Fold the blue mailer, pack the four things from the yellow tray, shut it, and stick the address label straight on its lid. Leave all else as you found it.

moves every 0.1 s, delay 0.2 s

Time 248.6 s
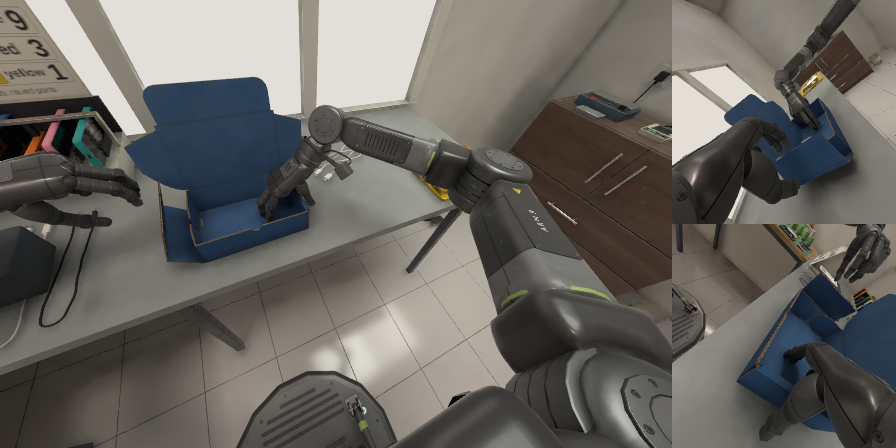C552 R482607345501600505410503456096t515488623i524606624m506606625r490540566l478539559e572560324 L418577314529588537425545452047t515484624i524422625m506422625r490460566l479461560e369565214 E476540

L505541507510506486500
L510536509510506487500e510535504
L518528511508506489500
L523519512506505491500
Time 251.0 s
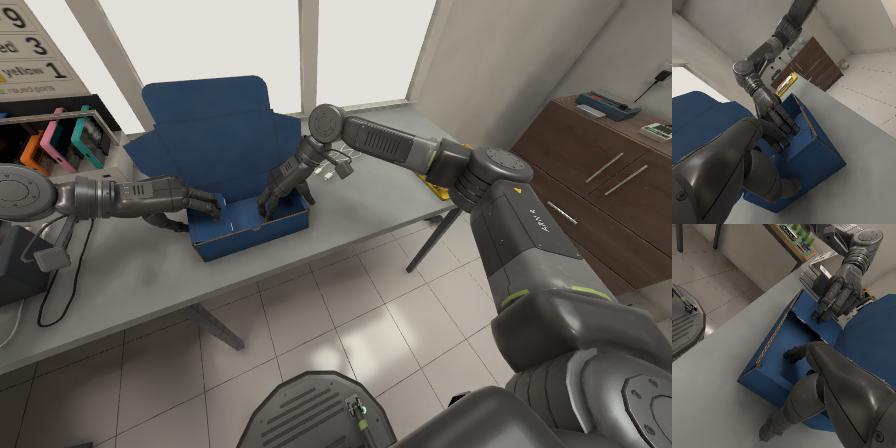C552 R482607345501600505410503456096t515488623i524606624m506606625r490540566l478539559e572559324 L439597325527592528414536464046t515485625i524422625m506425626r490460566l479461560e377571235 E476540

L498505502493498513500t500494499i499504500m500503499e502482513
L500504502492497515500i499505500m500504500r500500498e503477516
L501503502491497518500m500504500e506476520
Rm500499500 L503501502491497520500t499497500i500504500m500504500l501500499
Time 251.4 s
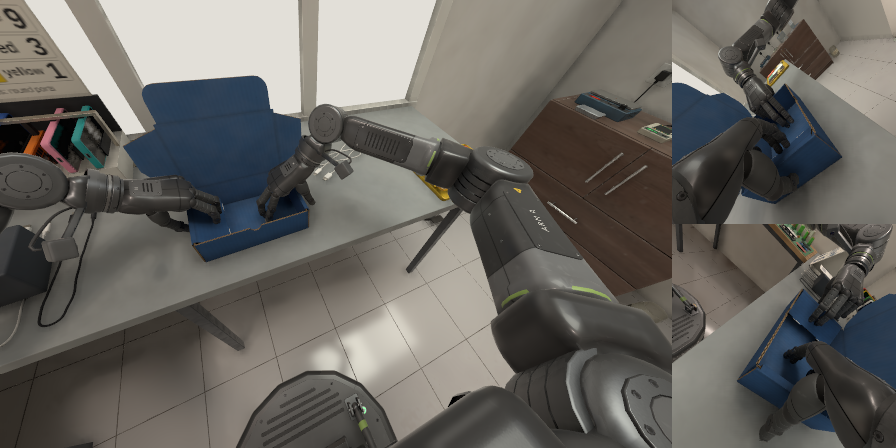C552 R482607345501600505410503456096t515488623i524606624m506607625r490540566l478539559e572559324 L438599326514597521411521461038t516478624i524424625m506425625r490460564l478461558e377567238 E476540

L503501502490497520500t499496500i500503500
L503501501490497520500i500503500m500503500
Rm500498501 L503501501490497520500t499495500i500503500
L503501501490497520500t499494499i500503500m500503500
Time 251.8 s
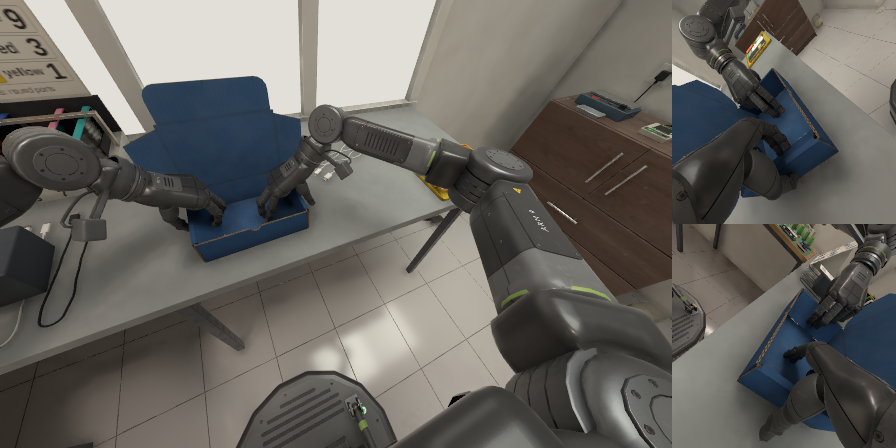C552 R482607345501600505410503456096t515488623i524606624m506607624r490540566l478539559e571559324 L438600326489599510410494456033t516477624i523429625m506429625r490460563l479461557e380558246 E476540

L503501501491497519500t500492498i500503499m500504499
Rm499498502 L502500501493497515500t500490498i500504499m500505499r500499499
L502499501496498510500t500490497l500499499
Lt500489498i500503500m500504499r500499498
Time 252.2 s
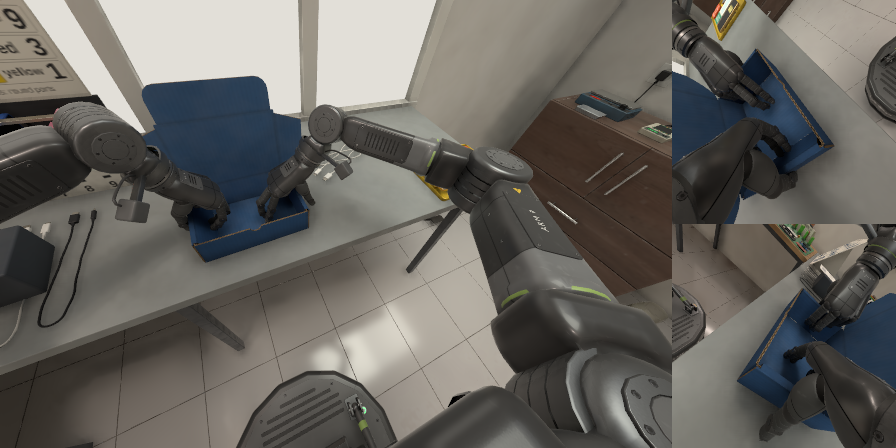C552 R482607345501600505410503456096t515488623i524606624m507607624r490540566l478539559e572559323 L438601326464593497417467455028t515475624i523432624m506432624r490460563l479461557e387551256 E476540

Lt500488498i500503500m500504499l500499499
Lt500487497m500505499l500500499
Lt500486496i499504499m499506498r499500499l500500499
Rm500499502 Lt500485496i499505499m499507498r499500498l500500498
Lt501485496
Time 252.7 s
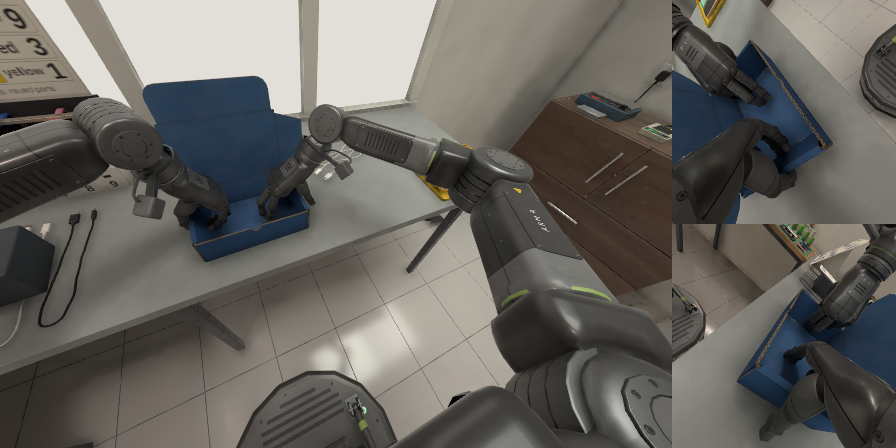C552 R482607345501600505410503456096t515488623i524606624m506606625r490540566l478539559e572559324 L438601326459591495420461455026t515473624i524433625m507432625r490459561l479460556e390549259 E476540

Lt501484496i499506499m500508498
Lt502483495i499506498
Lt502481495i499507498m500508497
Rm500499500 L501498499501501498500t502480494m500509497
L499497498503502494500t502479494r500499500e492502491
L497497497505502490500i499508498m500510497
Rm499499501 L496497496506502487500t502477492i499510497m499512496
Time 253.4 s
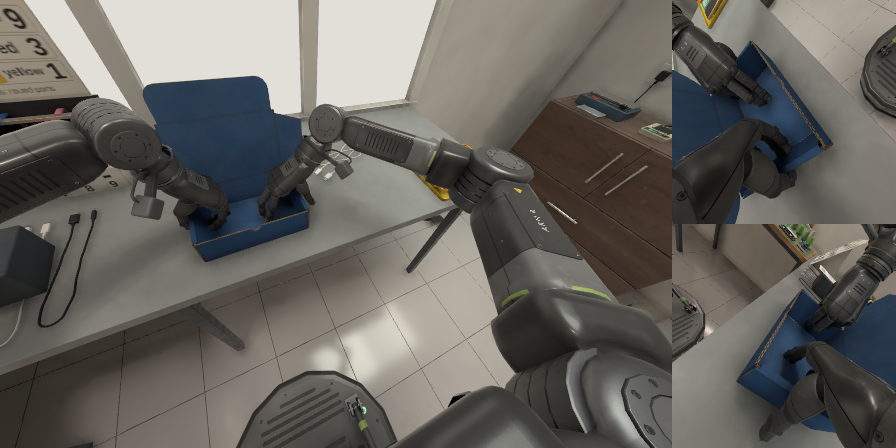C552 R482607345501600505410503456096t515488623i524606624m506606626r490540566l478539559e572559323 L437601326460592495419463455025t515473624i523434624m506433624r490459559l478460554e389550258 E476540

L495498496506502487500t502477492i499511497m499513496r500500499
L495498496506502487500t502476492i499512497m499513495l500500499
L495498497506502488500
L495499497506502488500t502476491i499514496m500515494r500499499
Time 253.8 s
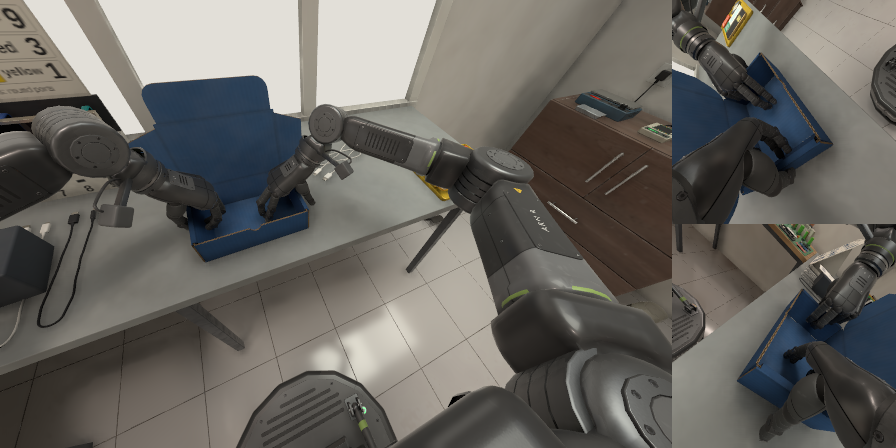C552 R482607345501600505410503456096t515488623i524606624m506607625r490540566l478539559e572559323 L437600325475597503413479455019t515469623i523435624m506434625r490458559l478460554e384553251 E476540

Rm500498501 L496499497506502489500t502476491i498516495m500516494l501499499
L496499497506502489500t502475490i498517494m500516493
L496499497506502489500t503474490i497517494m499517493
L495499497506502488500t503473488i497518493m499518492r500500499
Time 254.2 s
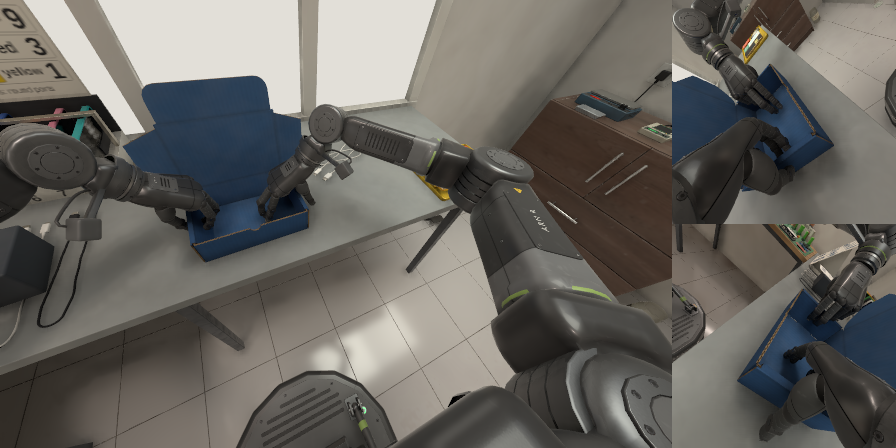C552 R482607345501600505410503456096t515488623i524606624m506607625r490540566l478539559e572559323 L436600325490599511410496456015t515466623i524436625m506436625r490458558l478459553e379558245 E476540

L495499497506502488500
Rm500497501 L495500497506502487500t503473488i498520493m499519491e495513484
L496499498506501489500i498521492m499520490l500500499
L496499498505501491500t504473487i498522491m499521489r500499499
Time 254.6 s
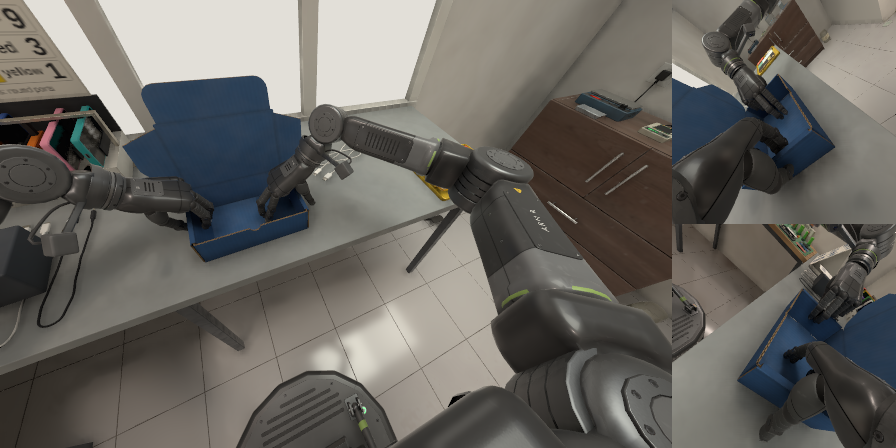C552 R482607345501600505410503456096t515488623i524606624m506607625r490540566l478539559e572559323 L435600324506598518410513459013t515464623i523436625m506436626r490458557l479459552e377563239 E476540

L497499499503501494500
Rm500495502 Lt504471487
hold
Rm500493502
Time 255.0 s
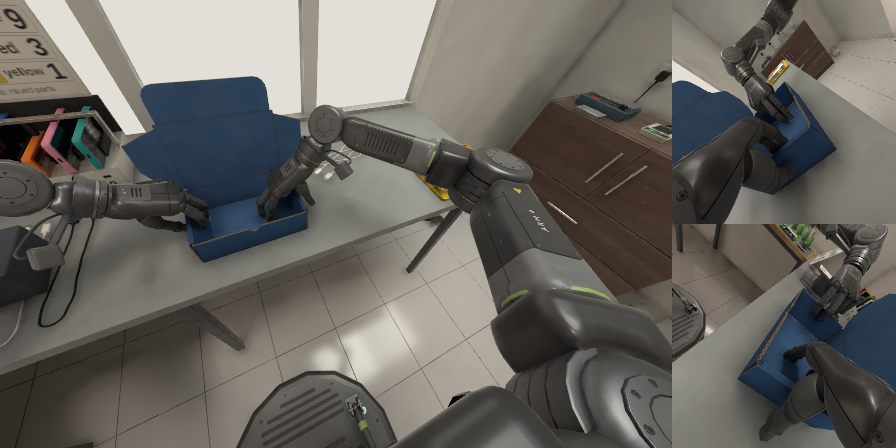C552 R482607345501600505410503456096t515488623i524606624m506609625r490540566l478539559e572559324 L434600324518596524411526462012t514463622i525436625m502437626r490457557l478459551e376567235 E476540

hold
Rm500492502 L501500499500500501500t503477490i496516494m503517491
Rm500491502 L503500500497499507500t501492498i499506499m502505498
L505500501493498513500t500501500i500499500m500499500
Rm500491502 L507501503490497518500t500501500i501499500m499499500
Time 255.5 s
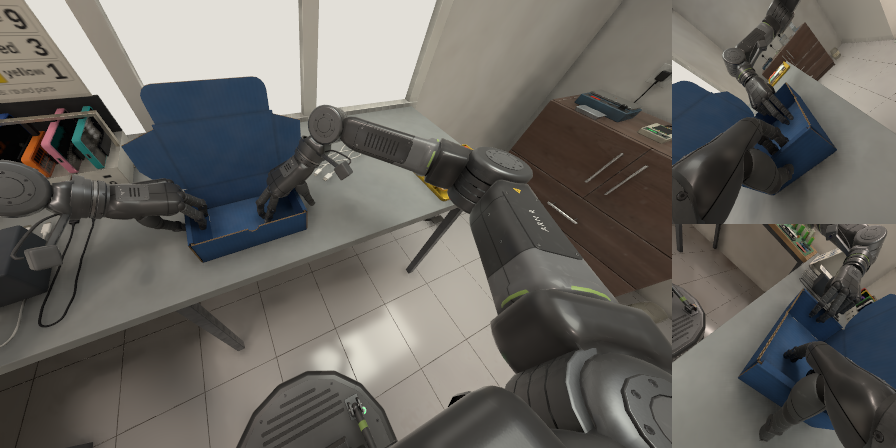C552 R482607345501600505410503456096t515488623i524606624m506609625r490540566l478539559e572559324 L434600324518595524411526462012t514464623i525437625m502437625r490457557l478459551e376567235 E476540

Rm500491502 L508502503490497520500t500501500i501498500m499498500
Rm500490502 L508502503490497520500t500501500i500498500m499498500
L508501503490497519500i500498500m499498500
Rm500489502 L507502503491497518500t501498499e516479528
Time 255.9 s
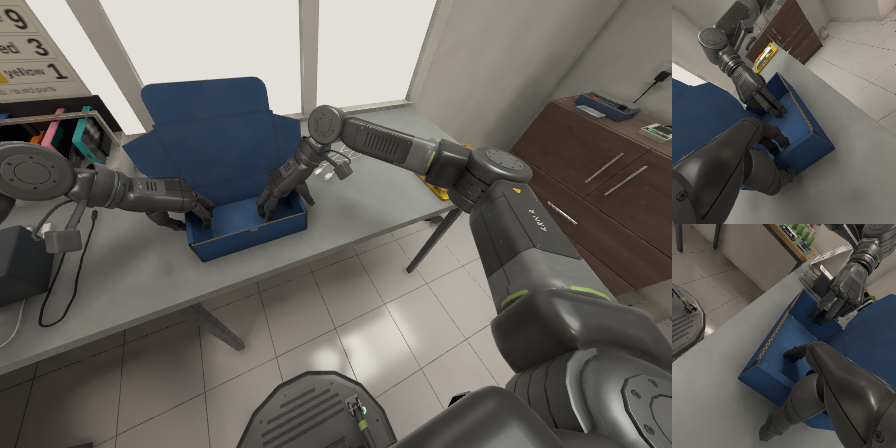C552 R482607345501600505410503456096t515488623i524606624m506608625r490540566l478539559e572559324 L435600325498599514410504457018t513468623i525435625m502435626r490457557l478459551e378560242 E476540

L506501502492497517500
L506501502492497516500t501495498i500500499
Rm500489502 L505501502493498514500t501493498
L504500501496499509500t501493498
